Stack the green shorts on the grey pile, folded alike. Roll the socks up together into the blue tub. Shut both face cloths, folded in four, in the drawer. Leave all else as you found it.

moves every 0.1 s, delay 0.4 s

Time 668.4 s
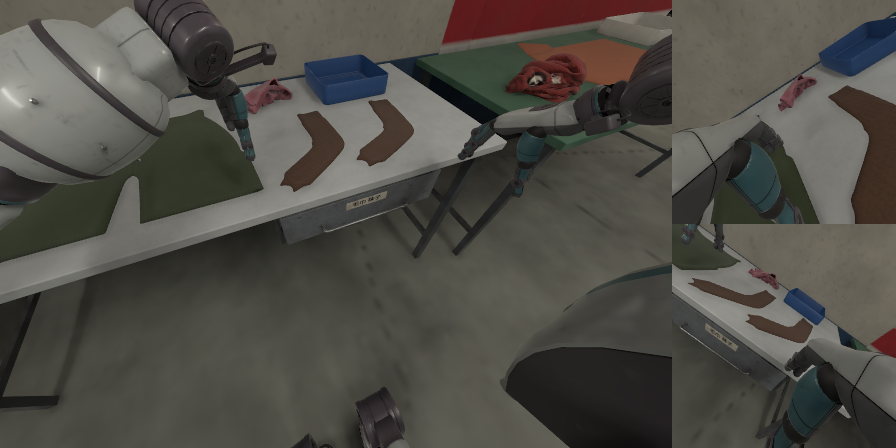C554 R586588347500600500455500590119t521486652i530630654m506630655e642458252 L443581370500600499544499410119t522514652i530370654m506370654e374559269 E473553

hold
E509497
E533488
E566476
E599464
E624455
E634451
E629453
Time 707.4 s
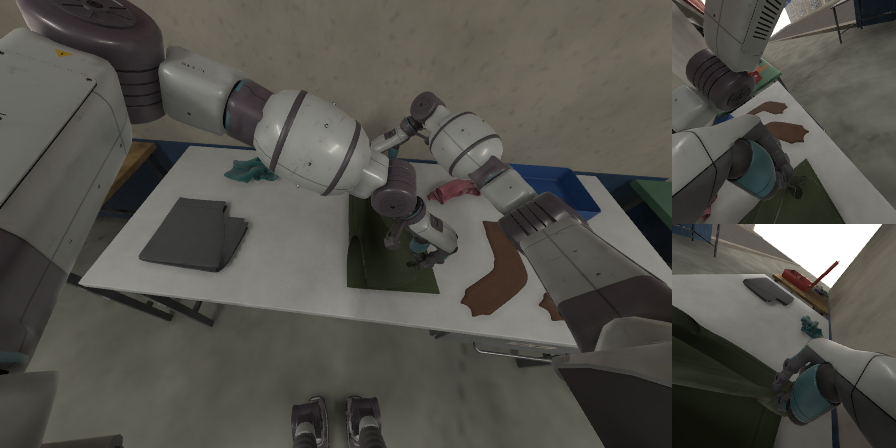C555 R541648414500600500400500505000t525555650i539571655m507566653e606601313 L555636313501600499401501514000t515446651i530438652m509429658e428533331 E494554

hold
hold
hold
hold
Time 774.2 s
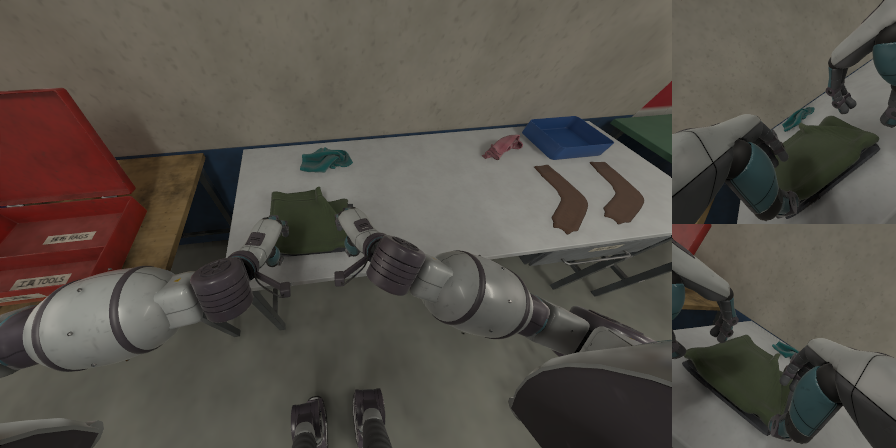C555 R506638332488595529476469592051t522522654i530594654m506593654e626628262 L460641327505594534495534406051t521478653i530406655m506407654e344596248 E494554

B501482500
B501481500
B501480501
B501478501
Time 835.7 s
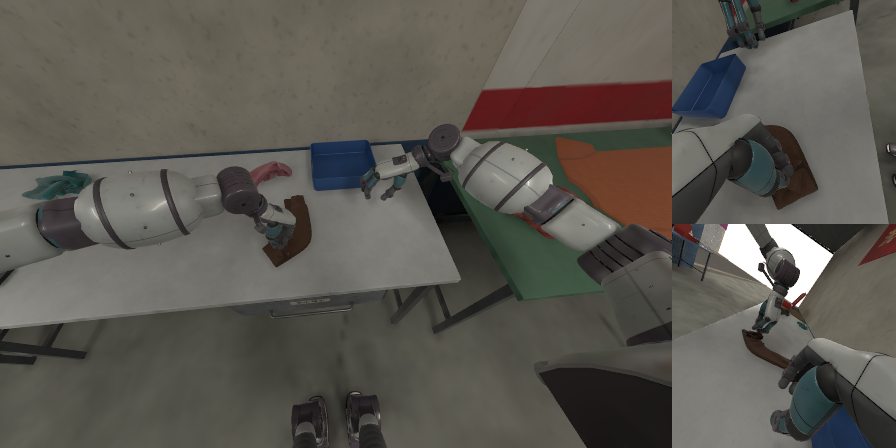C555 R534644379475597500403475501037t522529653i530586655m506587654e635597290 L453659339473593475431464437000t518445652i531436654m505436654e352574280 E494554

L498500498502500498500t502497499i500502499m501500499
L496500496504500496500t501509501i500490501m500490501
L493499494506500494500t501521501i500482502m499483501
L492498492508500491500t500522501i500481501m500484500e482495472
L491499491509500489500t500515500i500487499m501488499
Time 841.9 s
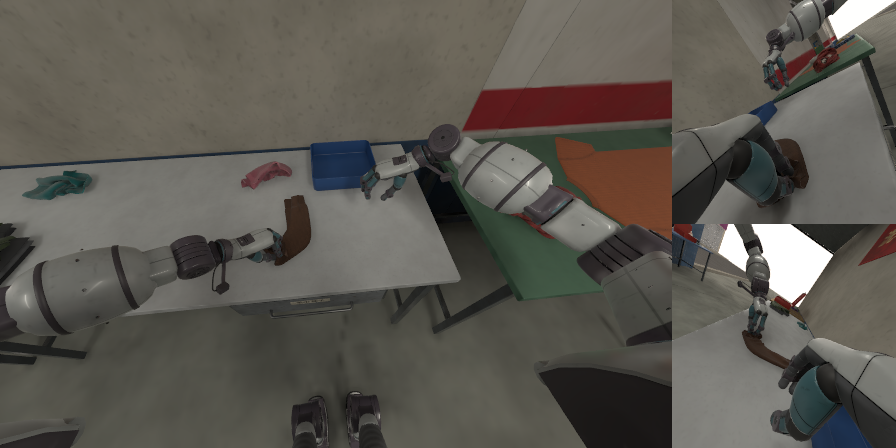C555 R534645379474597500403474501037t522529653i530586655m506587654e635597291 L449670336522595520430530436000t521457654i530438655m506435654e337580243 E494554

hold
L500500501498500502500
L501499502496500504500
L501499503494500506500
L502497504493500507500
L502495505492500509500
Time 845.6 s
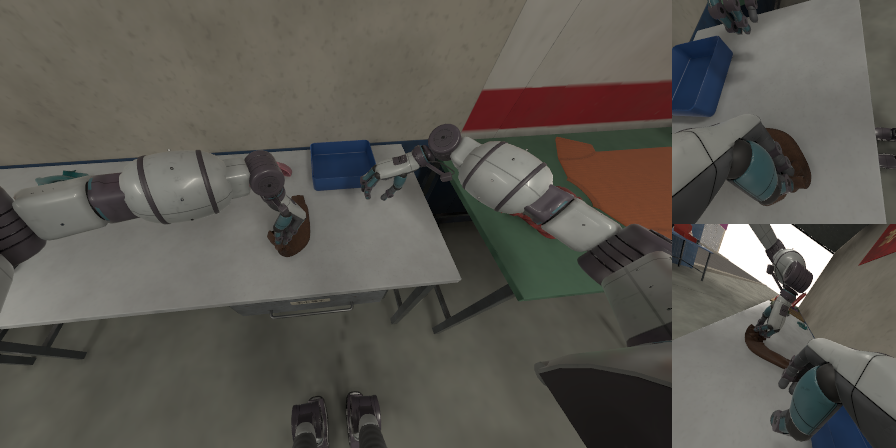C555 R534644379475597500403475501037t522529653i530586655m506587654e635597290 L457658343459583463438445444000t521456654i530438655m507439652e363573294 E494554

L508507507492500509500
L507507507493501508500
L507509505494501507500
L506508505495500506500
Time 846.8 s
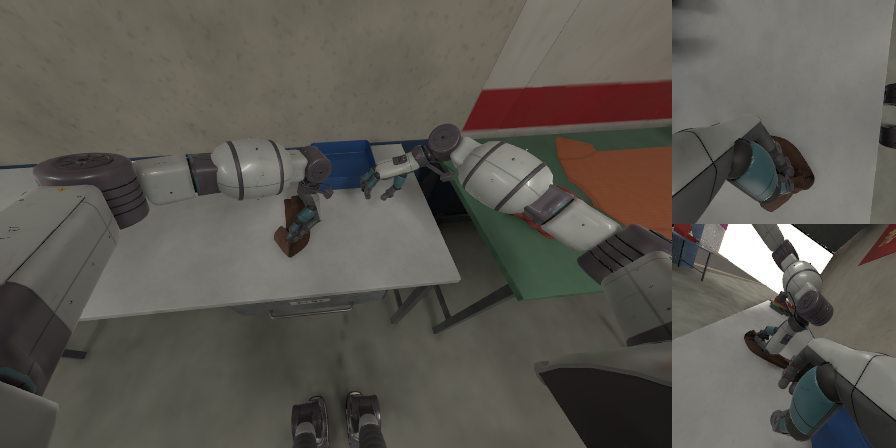C555 R534644379474597500403474501037t522529653i530586655m506587654e635597290 L464664350437553443461415465000t521456654i530438655m506440652e395576317 E494554

L504504508499492501500
L504503509499492501500
L503503509499492501500
L503502507500493501500
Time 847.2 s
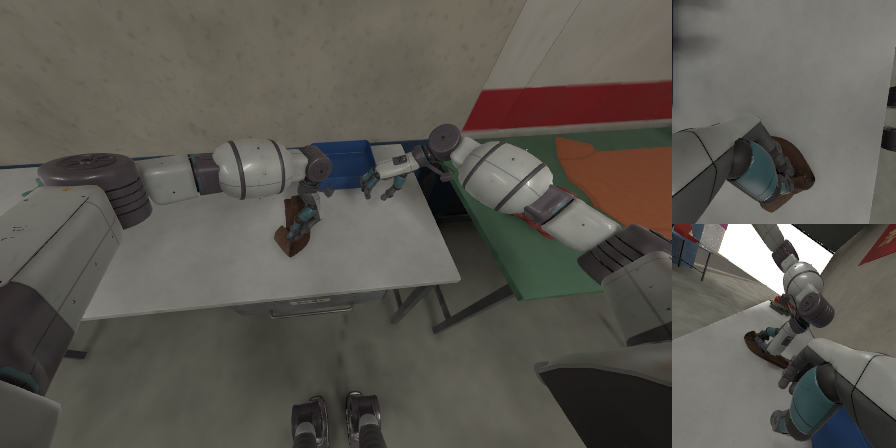C555 R534644379474597500403474501037t522529653i530586655m506587654e635597290 L465664351439552440463414464000t521456654i530438655m506440652e396576317 E494554

L503502505500495500500
hold
hold
hold
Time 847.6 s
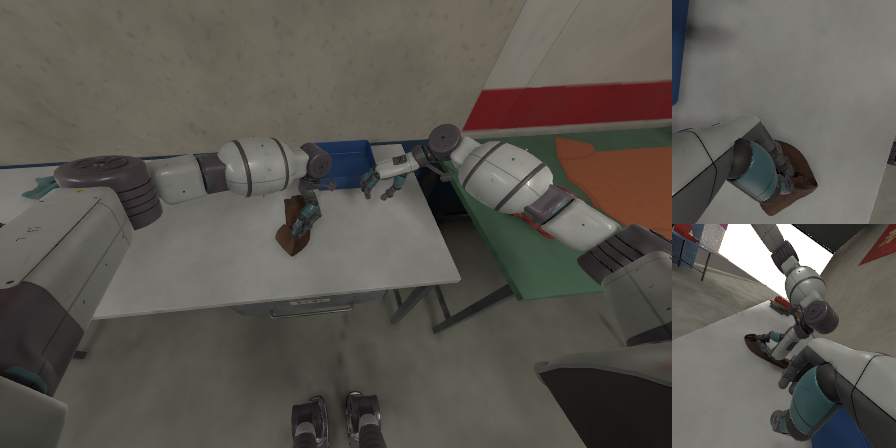C555 R534644379475597500403475501037t522529653i530586655m506587654e635597290 L467666354446550432469413461000t521456654i530438655m506440652e400578318 E494554

hold
hold
hold
hold
hold
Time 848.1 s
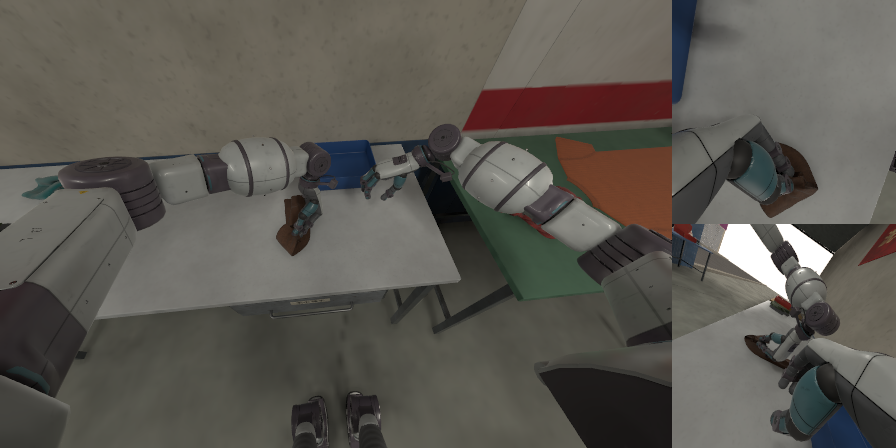C555 R534644379474597500403474501037t522529653i530586655m506587654e635597290 L467666355448550431470413460000t520456654i530438655m506440652e401579318 E494554

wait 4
L500499501
L501498502t505466486i498520491m500504498
L501497502t503484494i499503497m500494500
L501497502t501501499i499488501m500484502
L501497502t501507500i500489499m500483502
L501497502t501510501i500485499m500486502
L501498501i500490500m500495501
Lt500502500i500496500m500498500
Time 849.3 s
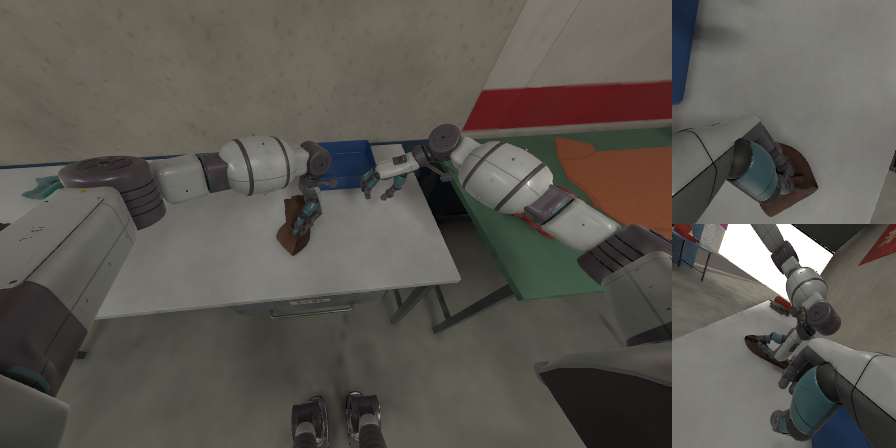C555 R534644379474597500403474501037t522529653i530586655m506587654e635597290 L468665355448550431470413460000t520455653i530437655m506438652e401579318 E494554

hold
hold
Li500501500
hold
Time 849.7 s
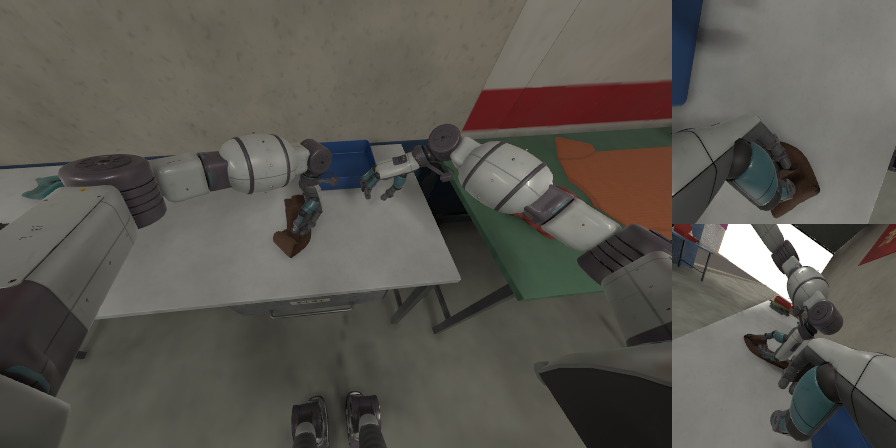C555 R534644379474597500403474501037t522529653i530586655m506587654e635597290 L468664356448550431470413460021t521462653i530421654m506421654e401578319 E494554

Lm500500501
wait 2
L502499503501499500500
L504497507502499499500
L507494510502499498500
L508493511503498498500
L507493509503498498500
L505492507503498498500e498493501
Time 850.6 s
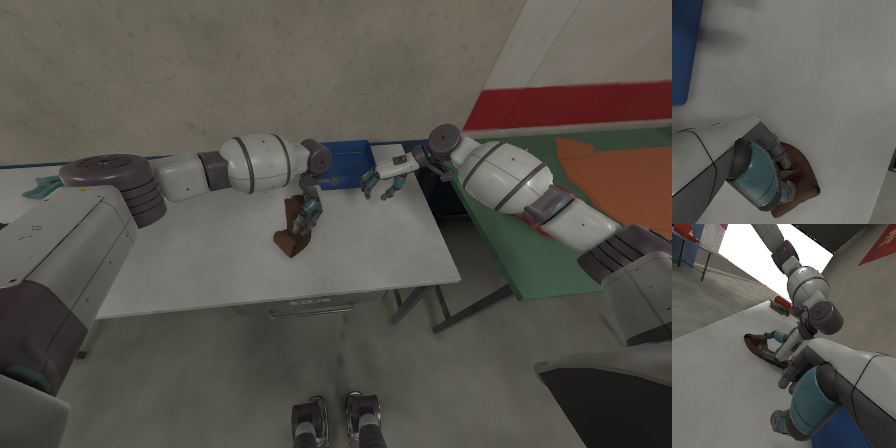C555 R534644379474597500403474501037t522529653i530586655m506587654e635597290 L468664356449550431470414459020t521462653i530422654m506421655e402578319 E494554

L502490504506498496500e489491498
L500487501509498494500
L498485497511498493500
L497482496513498492500
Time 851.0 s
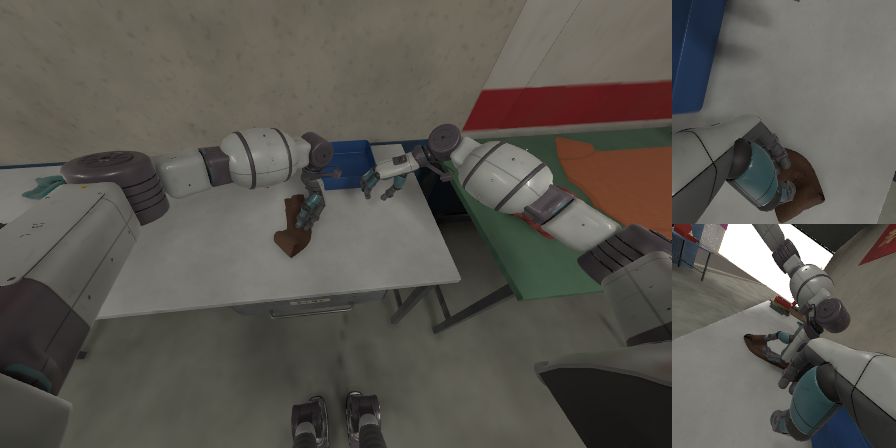C555 R534644379474597500403474501037t522529653i530586655m506587654e635597290 L471661361452555431469416455020t521462653i530422654m506421655e403577319 E494554

L496480496514498491500
L495480494515498491500
L495482493515498490500
L495485492515497490500
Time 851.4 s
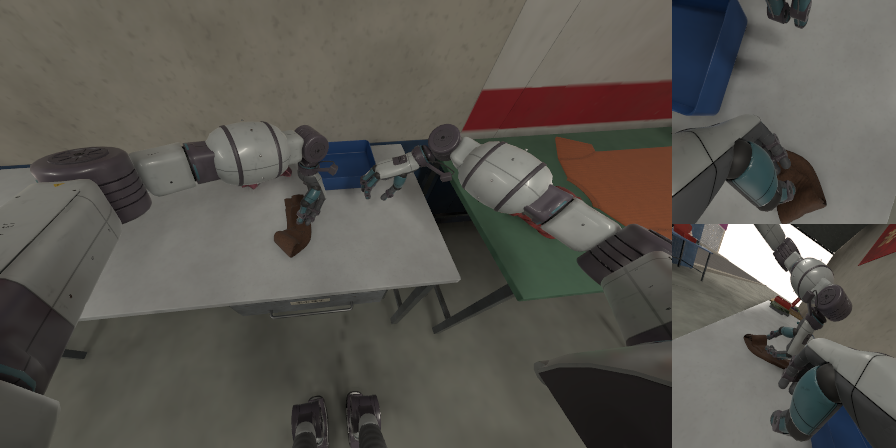C555 R534645379474597500403474501037t522529653i530586655m506587654e635597290 L472657362458566437464425445020t521462653i530422654m506421655e395574317 E494554

L493490491515497490500
L492495489515497491500e466500470
L490499487515497491500
L489500486514498492500
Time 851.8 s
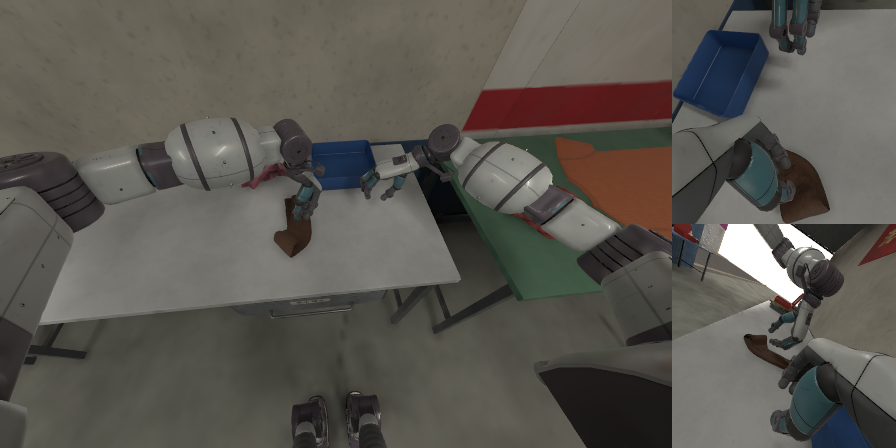C555 R534645379474597500403474501037t522529653i530586655m506587654e635597290 L471649360470583453457445429020t521462653i530422654m506421655e378570308 E494554

L487500485513498493500
L487500484512498493500
L487500484511498494500
L487501485510498495500
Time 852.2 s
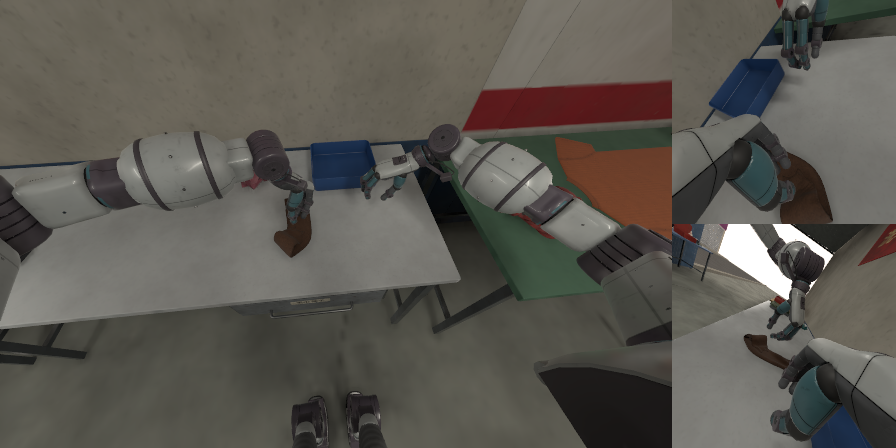C555 R534645379474597500403474501037t522529653i530586655m506587654e635597291 L468647357484595473454469417020t521462653i530422654m506421655e364571295 E494554

L488501486509498495500
L489501487508498495500
L490501488507499496500
L491501489507499496500
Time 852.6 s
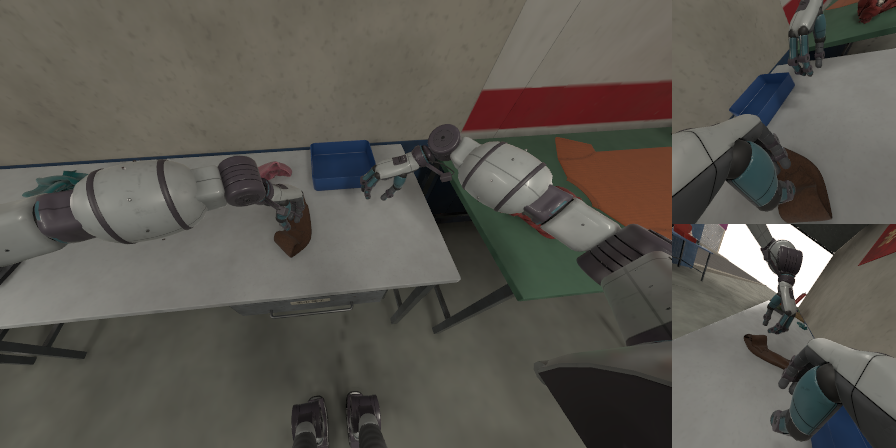C555 R534645379474597500403474501037t522529653i530586655m506587654e635597291 L463647351494599491455489412020t521462653i530422654m506421655e352573280 E494554

L494501492505499497500
hold
hold
hold
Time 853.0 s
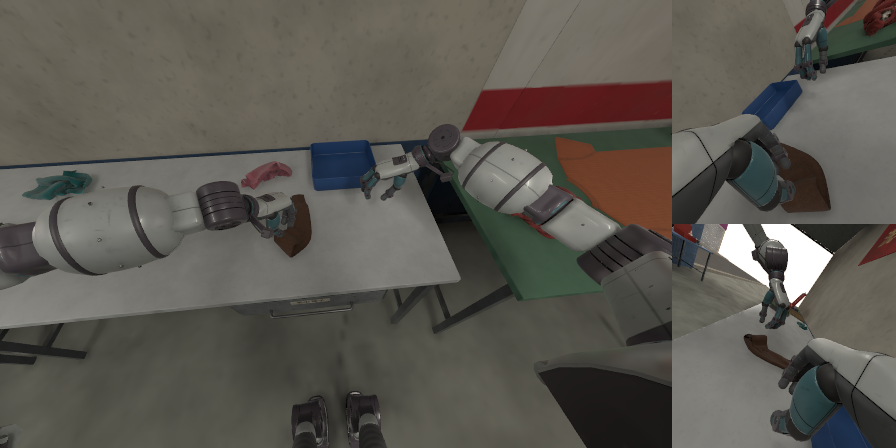C555 R534645379474597500403474501037t522529653i530586655m506587654e635597291 L459647346501600504457504410020t521462653i530422654m506421655e345575267 E494554

L499501500500501500500t500501500i500499500
L497504499502503499500t500504500i500496500m500496499
L496507498503505498500t500508500i500492500m500493499
L495511496505508497500t500508500i500492500m500492500e492496486
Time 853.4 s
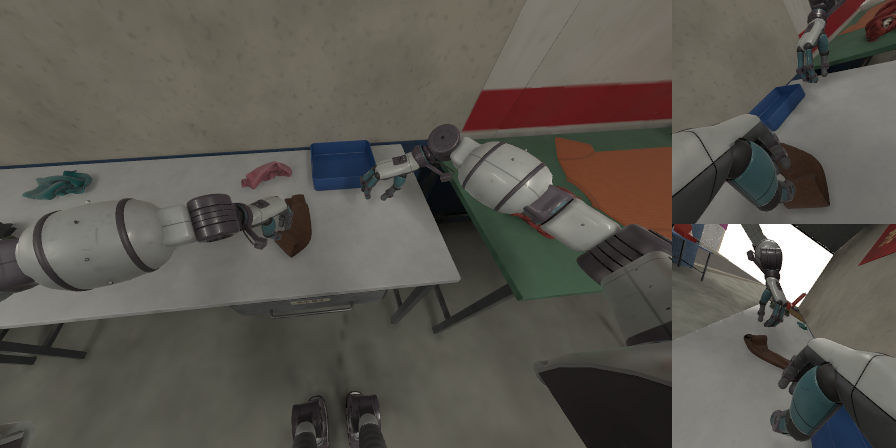C555 R534645379474597500403474501037t522529653i530586655m506587654e635597291 L457647344504600508458509410020t521462653i530422654m506421655e342576263 E494554

L494514496506510496500t500505500
L494517497508512494500
L495520498508514493500
L495522498508513494500
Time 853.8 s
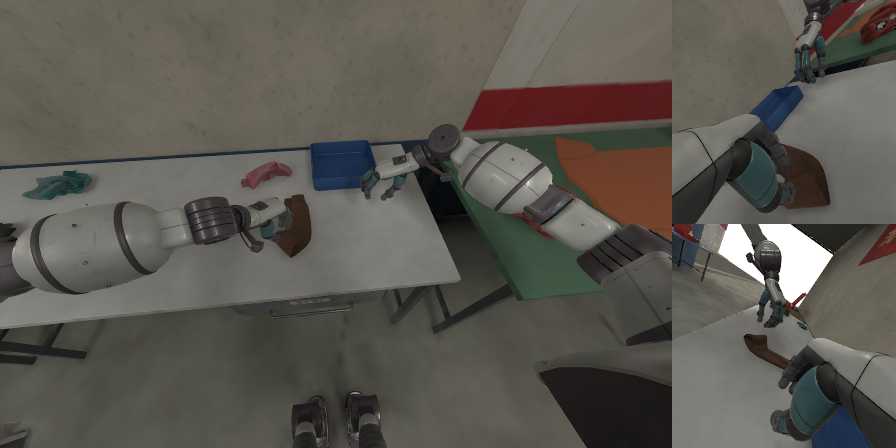C555 R534645379474597500403474501037t522529653i530586655m506587654e635597291 L456649344505599510454511412028t521466653i530418654m506418654e341575260 E494554

L497522499507511495500
L499520500504506497500
L501517502
L502515502
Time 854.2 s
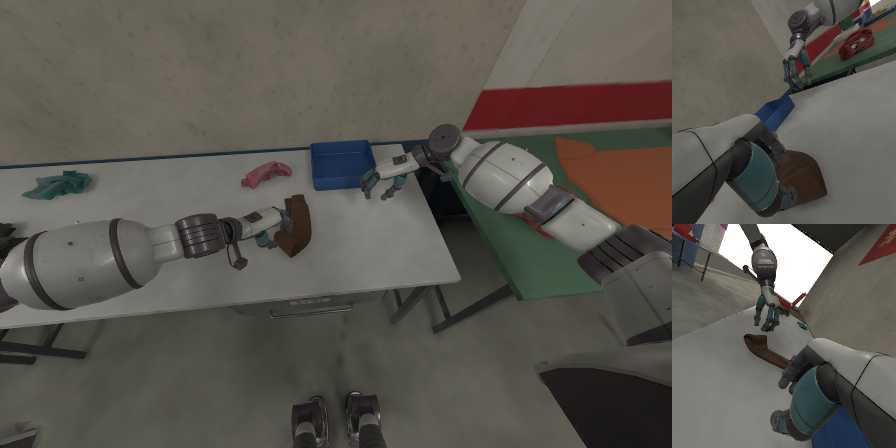C555 R534644379474597500403474501037t522529653i530586655m506587654e635597290 L454655343515597519441524423038t521471653i530413654m506413655e338575253 E494554

L502512501500500500500
L500506501
hold
L500500500
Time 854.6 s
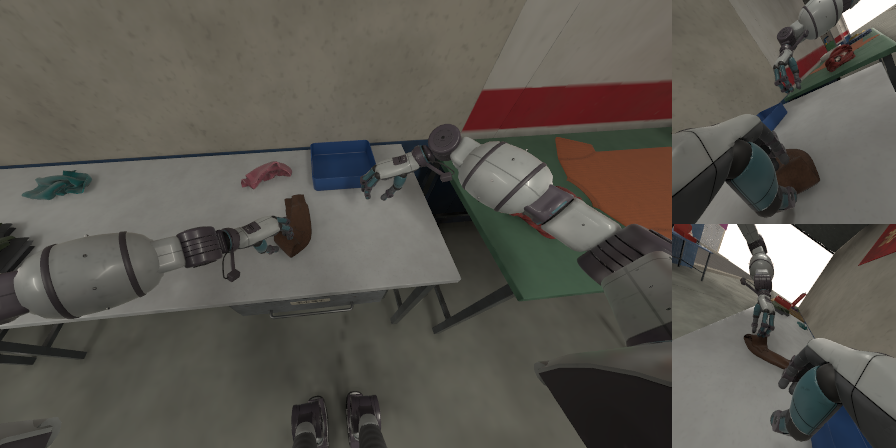C555 R534644379474597500403474501037t522529653i530586655m506587654e635597290 L454664343522595523435532431038t521471653i530413654m506413655e338578251 E494554

hold
hold
L501503501
L501505501
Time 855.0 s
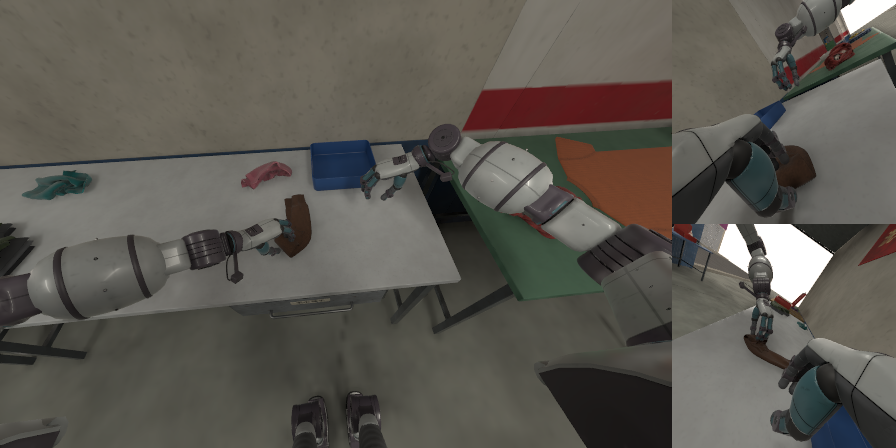C555 R534644379474597500403474501037t522529653i530586655m506587654e635597291 L455667343522595523435532431038t521471653i530413654m506413655e339580251 E494554

L501505501
L500503501
L500503501
hold
hold
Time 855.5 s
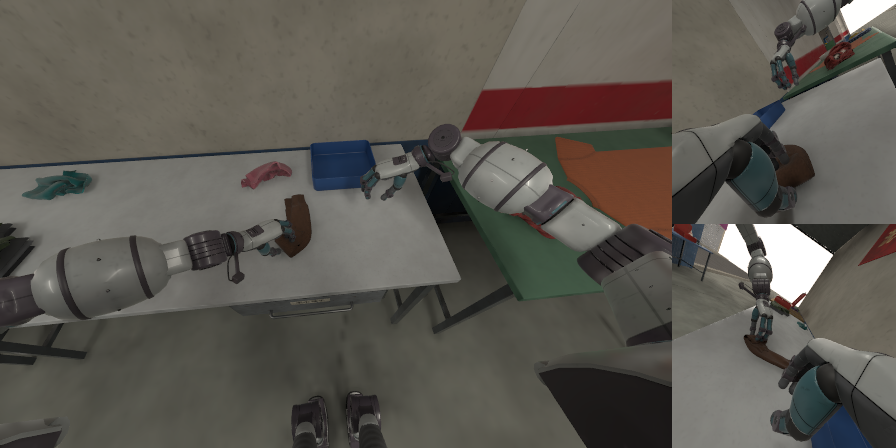C555 R534644379474597500403474501037t522529653i530586655m506587654e635597290 L455668344522595523435532431038t521471653i530413654m506413655e340581251 E494554

hold
Lt500501501
hold
L500502501t501502501
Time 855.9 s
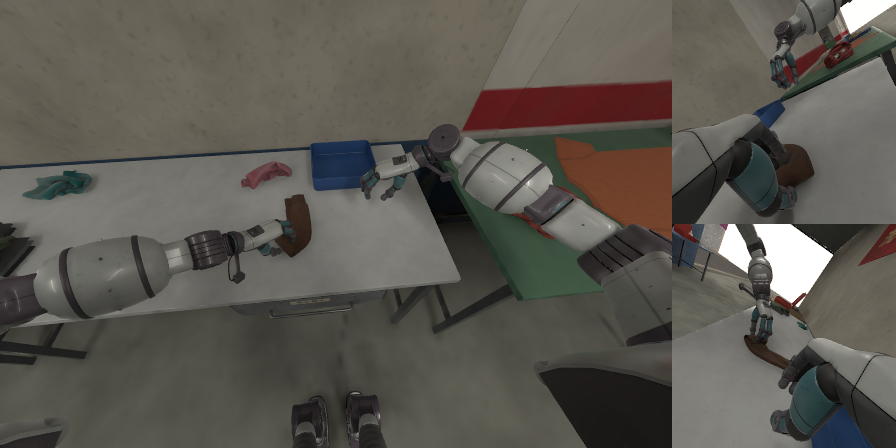C555 R534644379474597500403474501037t522529653i530586655m506587654e635597291 L455669344522595523435532431037t521470653i530413654m506413655e340581252 E494554

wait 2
Lt500496500i500502501m500504500
L501503501t500494500i500504501m500505500
L501504501501500499500i500505500m500505500
L501503501t500495500i500507500m500505500
L501503501t500496500i500507500m500505500
Lt500496500i500506500m500506500
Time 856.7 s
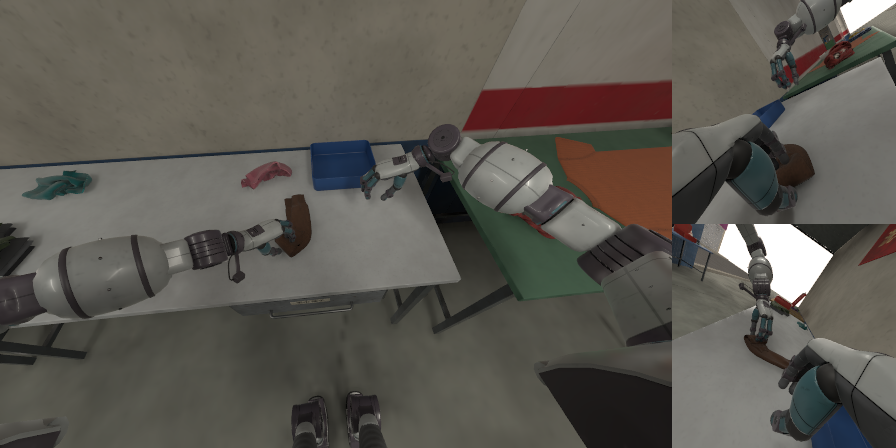C555 R534644379474597500403474501037t522529653i530586655m506587654e635597291 L455669344522595523435532431036t522470654i530413655m506413655e340581252 E494554

L501503501501500499500t500496500i500507500m500506500
L501503501t500496500i500507500m500506500
L501504500t500496500i500507500m500506500
L501504501t500496500i500508499m500506499
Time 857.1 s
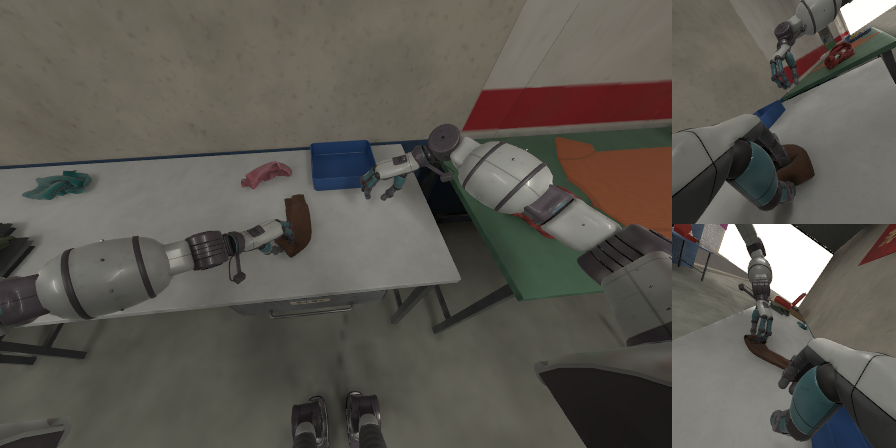C555 R534644379474597500403474501037t522529653i530586655m506587654e635597291 L455669344522595524435533431022t522462653i530420655m506420655e340582252 E494554

L501503501t500495500i500509499m500507499
L501504501t500500499i500506499m500507499
L501504501501500499500t500500499i500504498m500507499
Lt500497499i500505498m500502499
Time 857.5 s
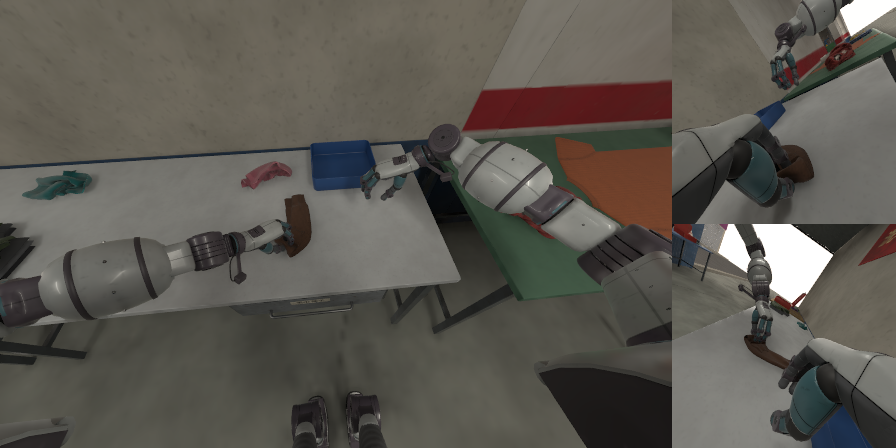C555 R534644379474597500403474501037t522529653i530586655m506587654e635597291 L456669345523594525435534432011t522458653i530427656m506426655e340583251 E494554

Lt501482496i499514496m501505497
Lt503469490i499522492m501509495
L500503500t505460483i498529487m501514493
hold
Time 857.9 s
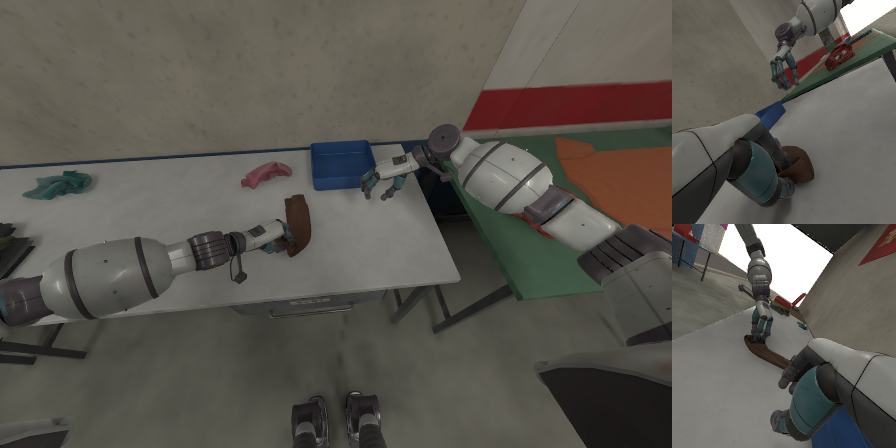C555 R534644379474597500403474501037t522529653i530586655m506587654e635597291 L456669345524594525435534432009t521460653i530430656m505431656e340584251 E494554

Lm501514493
Li497529486
hold
Lt504461482m501514493
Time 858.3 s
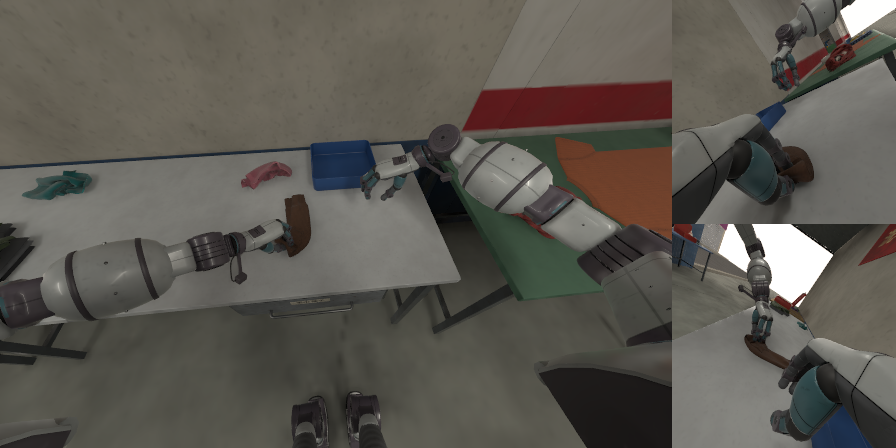C555 R534644379474597500403474501037t522529653i530586655m506587654e635597291 L456669345524594525435535432005t522457654i532432656m506431655e341584251 E494554

hold
L500502500
hold
L500500500i497530486
L500500501499500501500
L501500501496499503500
L503499502494499504500
L503497503494498505500
L503495503493498507500
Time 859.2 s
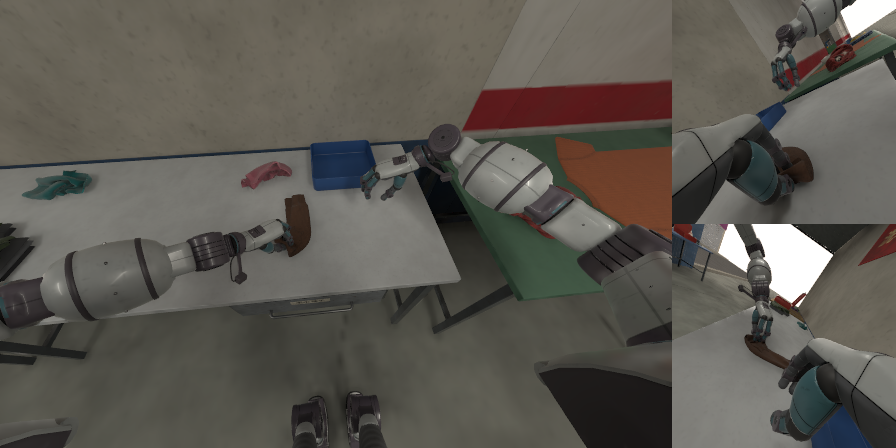C555 R534644379474597500403474501037t522529653i530586655m506587654e635597291 L456669345524594525435535432004t522457654i531432656m505432655e341584251 E494554

L503494503491498508500
L504492505490497508500
L504492506489496509500
L505492507489496509500
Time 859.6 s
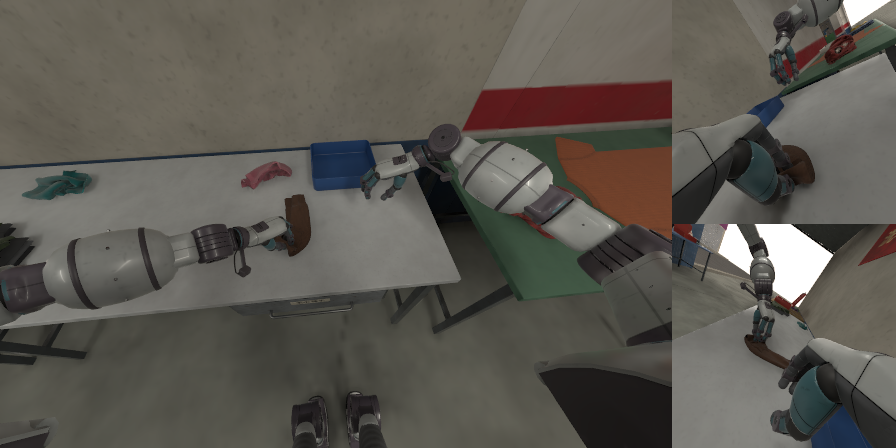C555 R534644379474597500403474501037t522529653i530586655m506587654e635597290 L457668346517597518435525428004t522457654i531432656m505432655e341581256 E494554

L505492508489495509500
L504493507489495508500t505460482e515488530
L504493507490495508500
L503494508491496507500
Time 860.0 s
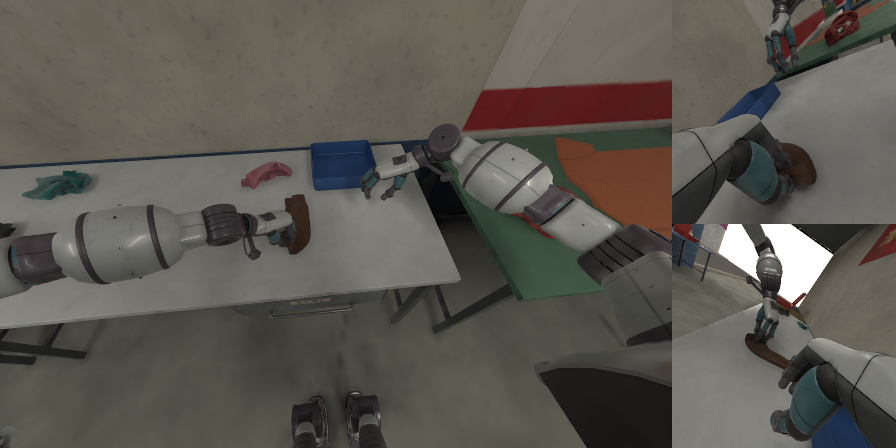C555 R534644379475597500403475501037t522529653i530586655m506587654e635597291 L458665347505600504437506423004t522457654i531433656m505432655e344575267 E494554

L503496506492497506500
L503496506494497505500
L503497504495497504500
L501498503
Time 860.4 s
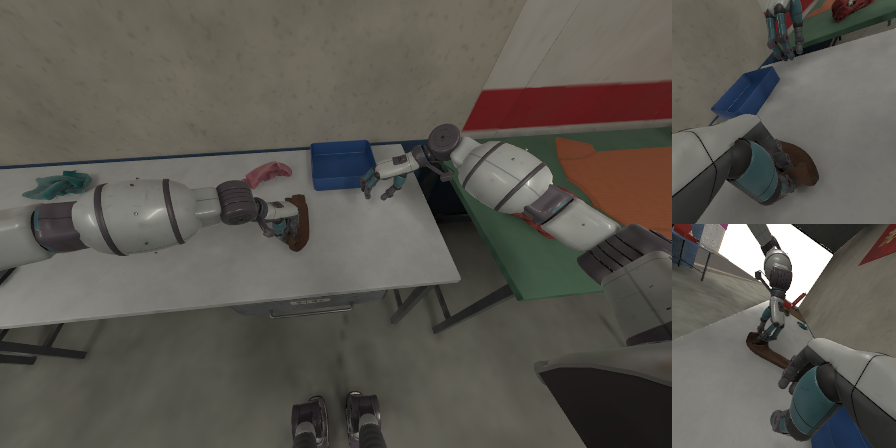C555 R534644379475597500403475501037t522529653i530586655m506587654e635597291 L459662350493599489443487419004t522457654i531433656m505433655e350570279 E494554

L500498501499500501500
L500500500
hold
hold
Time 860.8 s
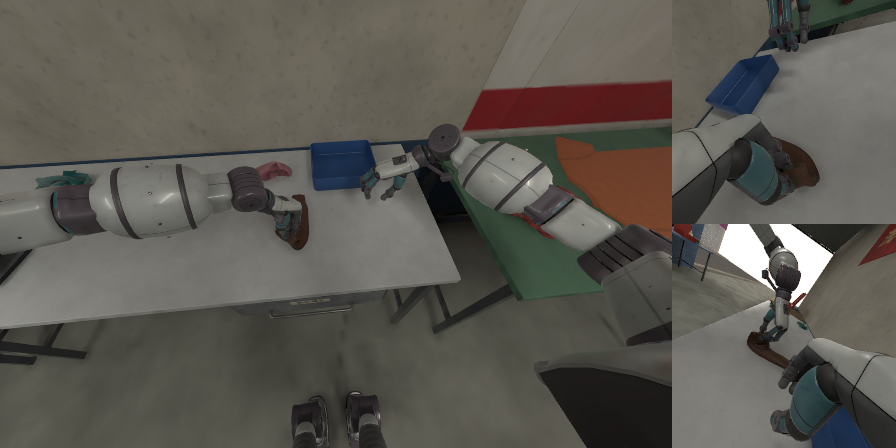C555 R534645379474597500403475501037t522529653i530586655m506587654e635597290 L460661352488597480448477418003t521457654i531434656m505433655e355569287 E494554

hold
L501498501498498501500
L502497503495496502500
L502496506494496503500
L502496506494496503500
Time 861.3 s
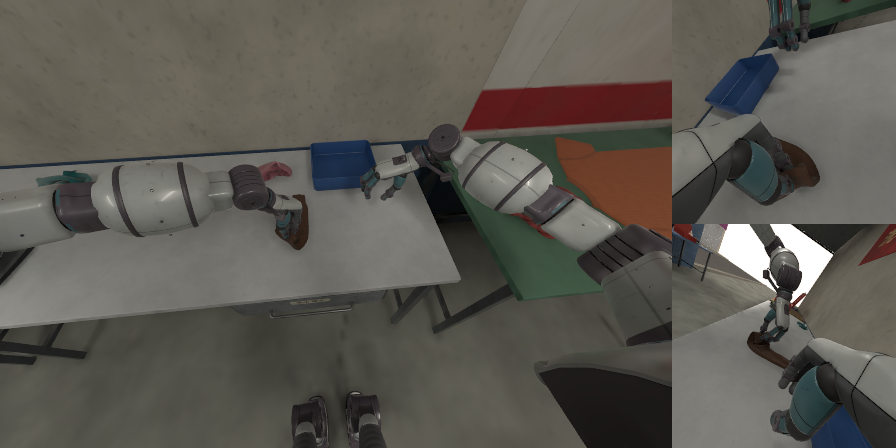C555 R534644379474597500403474501037t522529653i530586655m506587654e635597291 L460661352487597480447476418003t521457654i531434656m505433655e356568287 E494554

L503496506494495503500i497528487
L502496507493494504500
L503496508492494504500
L503497510491493505500m501514493e517494519
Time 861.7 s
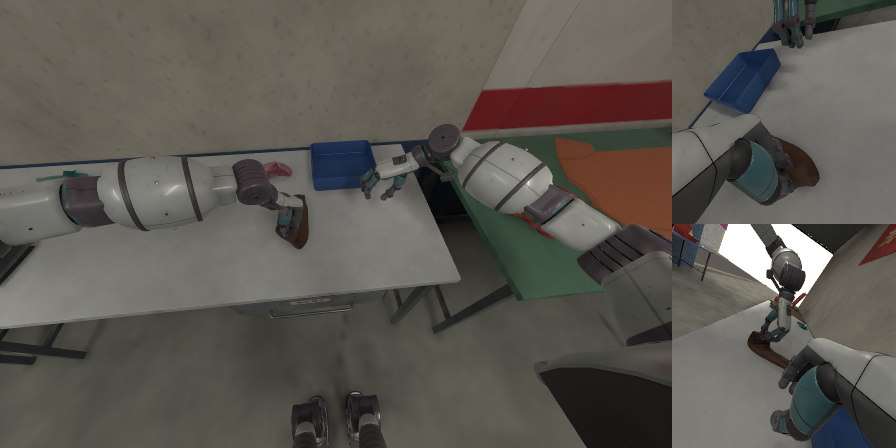C555 R534644379475597500403475501037t522529653i530586655m506587654e635597291 L460660353486595474452470418003t521457654i531434656m505433655e358568291 E494554

L503498511490492505500e520494521
L503499512489491505500t506459482
L502502512489491504500i498528487
L502503512488491504500
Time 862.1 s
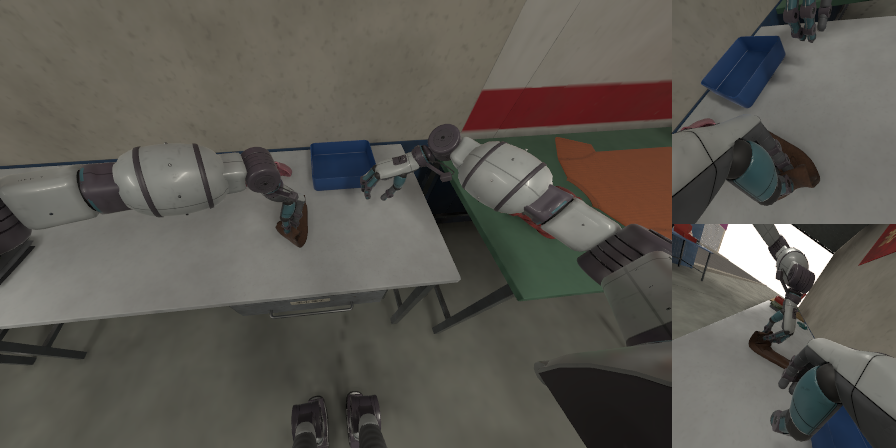C555 R534644379475597500403475501037t522529653i530586655m506587654e635597291 L461658355484591463460459418003t521457654i530434656m505433654e363566297 E494554

L501504512488490504500i498528487
L501505513488490503500
L500505513489490503500
L500506513489491503500
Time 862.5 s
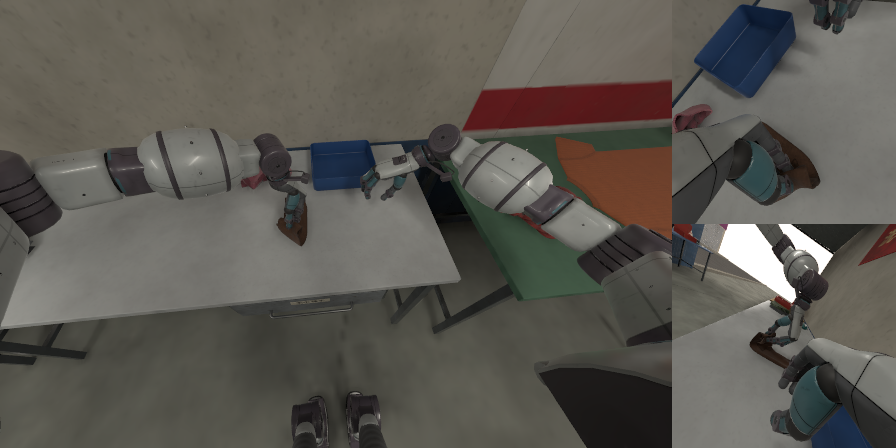C555 R534644379475597500403475501037t522529653i530586655m506587654e635597290 L462657359484583447474444421003t520458654i530435656m504434654e372565304 E494554

L500506512490491502500
L499507511492491501500
L499507510493492500500
L499508509494493500500i498527487
